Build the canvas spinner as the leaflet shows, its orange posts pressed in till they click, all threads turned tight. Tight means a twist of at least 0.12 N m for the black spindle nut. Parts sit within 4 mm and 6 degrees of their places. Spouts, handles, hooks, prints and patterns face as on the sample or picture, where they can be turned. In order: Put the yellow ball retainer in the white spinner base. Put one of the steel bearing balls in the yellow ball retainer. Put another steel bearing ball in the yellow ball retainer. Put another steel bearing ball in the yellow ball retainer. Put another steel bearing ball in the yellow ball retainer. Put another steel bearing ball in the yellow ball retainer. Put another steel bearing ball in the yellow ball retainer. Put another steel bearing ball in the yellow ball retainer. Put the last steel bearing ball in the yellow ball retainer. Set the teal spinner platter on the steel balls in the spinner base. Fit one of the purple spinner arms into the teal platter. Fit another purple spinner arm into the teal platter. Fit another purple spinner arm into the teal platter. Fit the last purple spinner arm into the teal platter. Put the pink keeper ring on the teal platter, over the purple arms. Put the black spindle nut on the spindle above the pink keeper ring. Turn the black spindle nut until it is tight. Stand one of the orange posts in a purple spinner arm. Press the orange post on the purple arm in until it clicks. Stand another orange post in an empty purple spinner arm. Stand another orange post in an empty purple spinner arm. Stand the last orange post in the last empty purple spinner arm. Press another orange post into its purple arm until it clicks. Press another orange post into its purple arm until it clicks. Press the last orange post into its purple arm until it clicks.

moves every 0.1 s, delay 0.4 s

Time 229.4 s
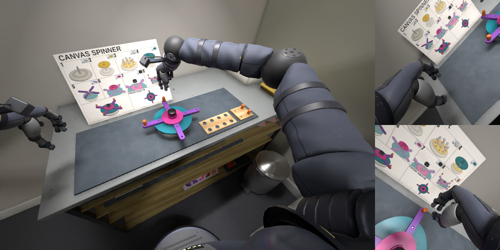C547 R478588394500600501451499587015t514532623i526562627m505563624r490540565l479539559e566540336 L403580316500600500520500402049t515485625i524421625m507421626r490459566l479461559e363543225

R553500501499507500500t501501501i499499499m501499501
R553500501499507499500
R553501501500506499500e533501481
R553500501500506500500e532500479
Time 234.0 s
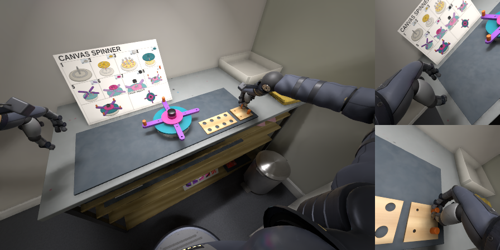C547 R571615396500600500490500600006t515536625i524556626m506558626r490540563l479540556e617551305 L403580315500600500520500402049t515485625i524421625m507421626r490459566l479461559e363543224

R470472477500492500500r500501497l500501498
R461485471500492500500e501495498
R457495469500492500500t501517494m499490496r500501498l500501498e498495502
R455500468500492500500t501519493i498492497r499501498l500501498e496496505
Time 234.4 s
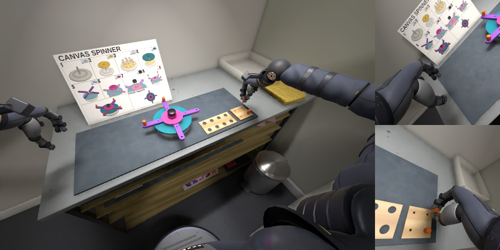C547 R569602394500600500485500599006t515536625i524555625m506558626r490540560l479540554e618550304 L403580315500600500520500402049t515485625i524421625m507421626r490459566l479461559e363543224

R456501467499493500500m499489495
R456500467499493500500r499501499
R455500468500493500500r500502499
R455500468500493500500
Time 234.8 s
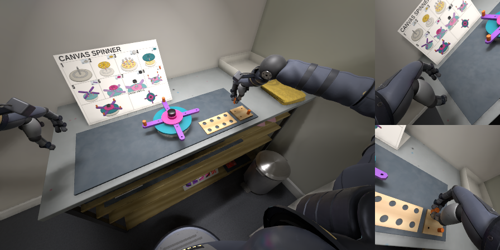C547 R550597380500600501471499596005t515537625i524555625m506558626r490541557l478541552e618547303 L403580315500600500520500402049t515485625i524421625m507421626r490459566l479461559e363543225

R456500467499493500500
R456500467499493500500e480494521
R455500467500493501500e477492522
R455500468500493501500t500515494m500490495e471491524
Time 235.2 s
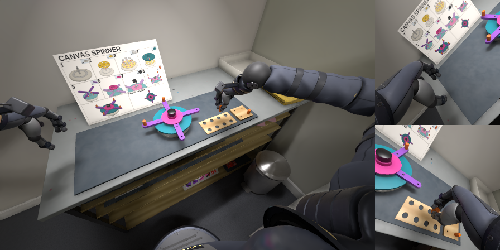C547 R533597367501600501463500593005t515537625i524555625m505558626r490543556l478542551e615547307 L403580316500600500520500402049t515485625i524421625m507421626r490459566l479461559e363543225

R456500468500493500500t500513496i499493498
R458500469500493500500i499494498m501491496
R462501472499494500500
R473504480499496500500t502514496
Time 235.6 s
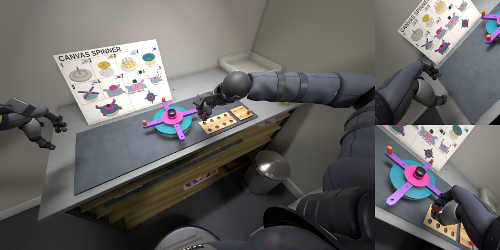C547 R513597353500600501453500588005t515537625i524555625m505558626r490543556l478542551e607544316 L403580315500600500520500402049t515485625i524421625m507421626r490459566l479461559e363543225

R484506488500497500500
R493505495
hold
R501500500500500501500t504515495i498493497m499493497
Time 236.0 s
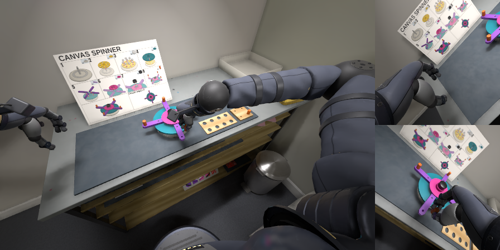C547 R495598339501600500445500583006t513536625i524556626m507557626r490543556l478542551e590542328 L403580316500600500520500402049t515485625i524421625m507421626r490459566l479461559e363543225

hold
R500500500t504516495i498492497m499493497
R499504500
R498509500
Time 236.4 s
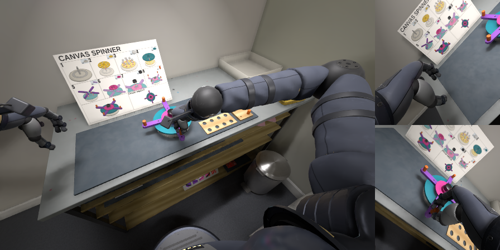C547 R493599338501600500444500583006t513536625i524556626m507557626r490543556l478542551e587543329 L403580315500600500520500402049t515485625i524421625m507421626r490459566l479461559e363543224

R499509500t504516495i497490497
R500507500t504516494
R501505500t504517494i497489496m499492497
R500505500
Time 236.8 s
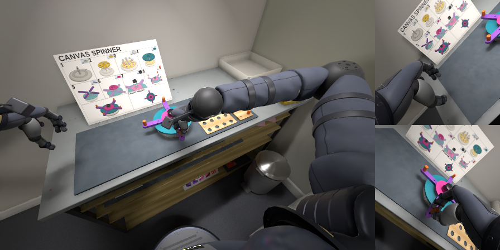C547 R493600338500600500444500583005t514537625i525557626m506557626r490543556l478542551e588544329 L403580316500600500520500402049t515485625i524421625m507421626r490459566l479461559e363543225

hold
Rt504520493i497489495m500492496
R501503500
hold
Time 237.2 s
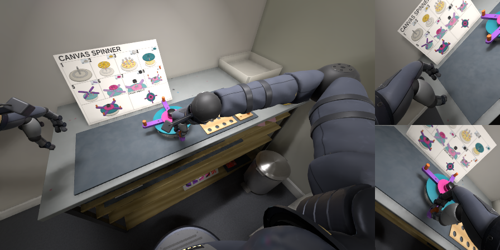C547 R493603338500600500444500583005t514536625i524557626m506556626r490543556l478542551e587545330 L403580316500600500520500402049t515485625i524421625m507421626r490459566l479461559e363543225

R501502500
R501498500e499493499
R500493500e499491499
R500489500e500493499
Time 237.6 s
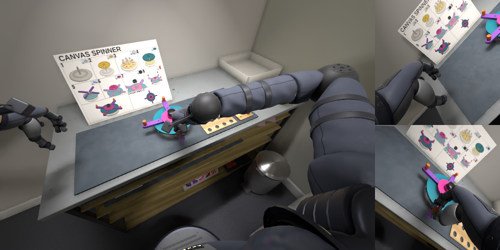C547 R493603338500600500444499583005t514536625i524557625m506556626r490543556l478542551e587546330 L403580316500600500520500402049t515485625i524421625m507421626r490459566l479461559e363543225

R500488500e500494499
Re500498500
R500498500
hold
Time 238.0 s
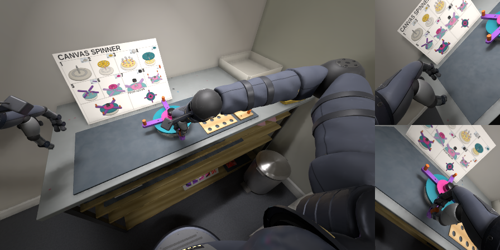C547 R493600338500600500444500583005t514536625i524557625m506556626r490543556l478542551e587542329 L403579315500600500520500402049t515485625i524421625m507421626r490459566l479461559e363543225

hold
R502504500
R504508501
R503510501
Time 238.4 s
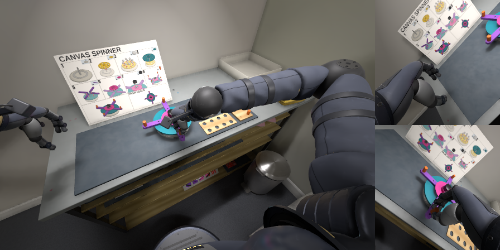C547 R493599338500600500444500583005t514536625i524557625m506556626r490543556l478542551e587543329 L403581316500600500520500402049t515485625i524421625m507421626r490459566l479461559e363544225

R502508500
R500506500
R500505500
R500503500
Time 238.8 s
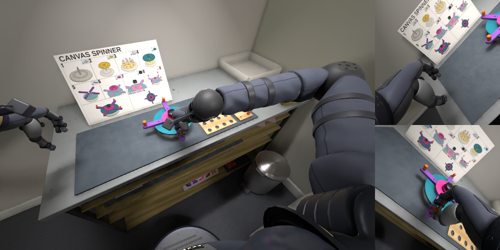C547 R494602339500600500444500583005t514536625i524557625m506556626r490543556l478542551e588545329 L403580316500600500520500402049t515485625i524421625m507421626r490459566l479461559e363544225

hold
hold
Rt503510497i499494498m500496498
Rt500499500i500499500m500499500
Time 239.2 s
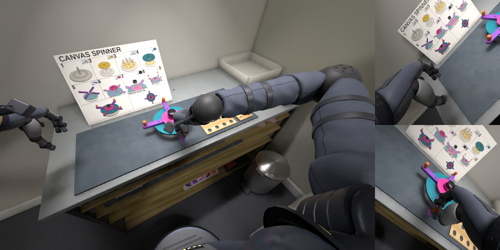C547 R494604339500600500444500583005t514536625i524557625m506556626r490543556l478542551e589546329 L403581316500600500520500402049t515485625i524421625m507421626r490459566l479461559e363544224

Rt500498500i500502500m500501500
Rt500498500i500503500m500503500
Rt500497500i500504500m500504500
Rt500493500i500508500m500509500r500499502l500499501
Rt500495500r500496504l501497503
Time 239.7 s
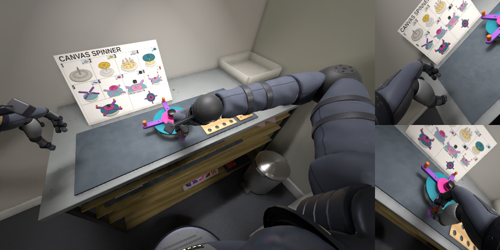C547 R494604339500600500444500583007t514535625i524557626m506556626r490543556l478542551e589546329 L403580315500600500520500402049t515485625i524421625m507421626r490459566l479461559e363544224

Rt501497499i500503499m500504499r500499505l501498505
Rr500499503
Ri500499500r500501505l500500502
R500496500l500501503
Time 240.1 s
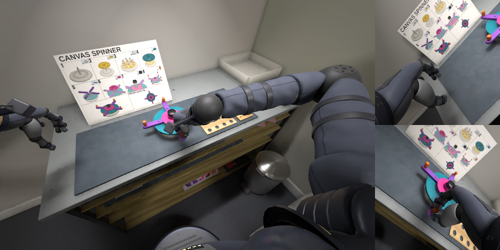C547 R494604339500600500444500583019t514530625i524564626m506563626r490543557l478541551e589546329 L403580315500600500520500402049t515485625i524421625m507421626r490459566l479461559e363544224

R500488500
R504480502500502500500r500500502l500500503
R511477506500504500500
R523482512500506500500i500501500m500501500r500499501
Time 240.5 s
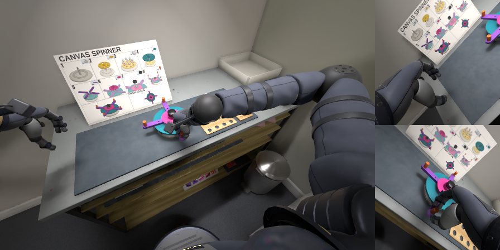C547 R494604339500600500444500583022t515528624i524565625m506565625r490541561l479539556e589546329 L403580315500600500520500402049t515485625i524421625m507421626r490459566l479461559e363544224

R538491520500508500500r500499501e534497478
R547498526500509500500
R550499528500509500500
R550500527500508499500
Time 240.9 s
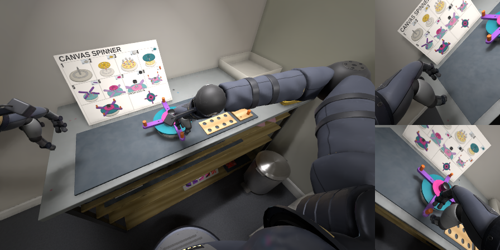C547 R496597340500600500446500584022t515528624i524565625m506565625r490541565l478539559e591543327 L403581316500600500520500402049t515485625i524421625m507421626r490459566l479461559e363544224

R549500527500508499500
R548500527500509500500
R549500527500509500500e521504474
R549500527500509500500
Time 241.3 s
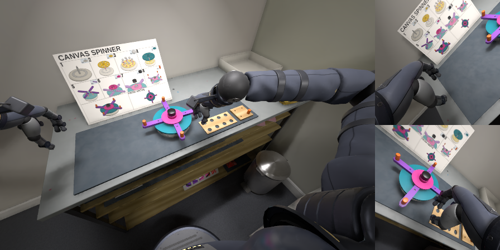C547 R515594350500600500457500590023t515528624i524566625m506566625r490540566l478539559e606543316 L403580315500600500520500402049t515485625i524421625m507421626r490459566l479461559e362543225

R549500527500509500500
R549500527500508500500
R549499527500508499500
R548501527501509499500
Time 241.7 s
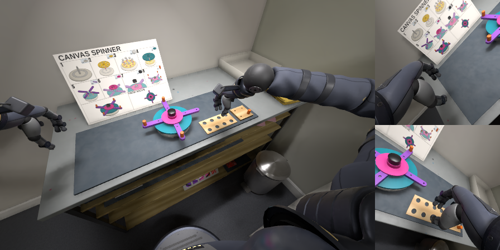C547 R536594362500600500469500595023t515528624i524566625m506566625r490540566l478539559e618547304 L403580316500600500520500402049t515485625i524421625m507421626r490459566l479461559e363543225

R547503527501509500500
R541511523500507500500
R531524517500505500500
R519530510500504499500
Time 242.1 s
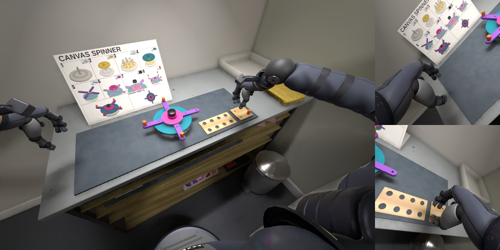C547 R557594374500600500481500598023t515528624i524566625m506566625r490540566l478539559e623549296 L403580315500600500520500402049t515485625i524421625m507421626r490459566l479461559e363544224

R508526504
R501516501501500500500
R499507500
hold
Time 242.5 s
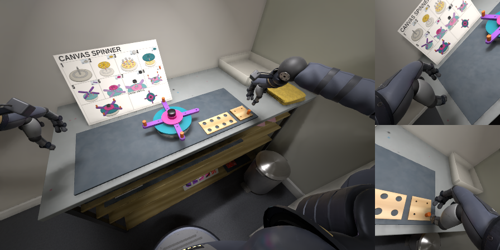C547 R576602384500600499493501600023t515528624i524566625m506566625r490540566l478539559e624551294 L403580315500600500520500402049t515485625i524421625m507421626r490459566l479461559e363544224

hold
hold
R500505500
R499511500
